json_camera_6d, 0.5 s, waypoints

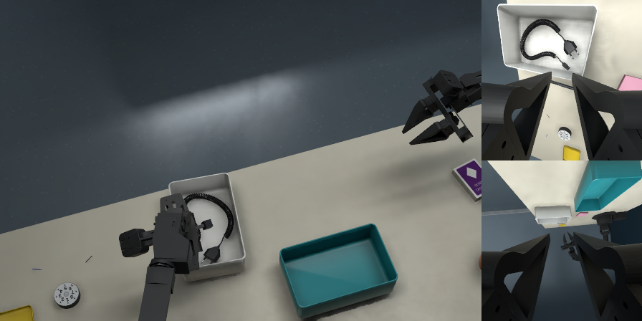R 354 -54 1606, -79 56 26, 36 76 -54, 30. L -105 160 1562, 10 23 97, 25 94 -25, 26. Camera 1565, -3 -53 -85
{"right": {"position": [0.354, -0.054, 1.606], "rotation": [0.497, 0.337, 0.800, 0.360, 0.759, -0.543], "gripper": 0.030}, "left": {"position": [-0.105, 0.160, 1.562], "rotation": [0.963, -0.267, -0.034, 0.251, 0.936, -0.249], "gripper": 0.026}}

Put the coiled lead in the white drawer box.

{"right": {"position": [0.354, -0.054, 1.607], "rotation": [0.507, 0.328, 0.797, 0.360, 0.760, -0.542], "gripper": 0.030}, "left": {"position": [-0.109, 0.177, 1.509], "rotation": [0.964, -0.264, -0.038, 0.247, 0.937, -0.246], "gripper": 0.026}}
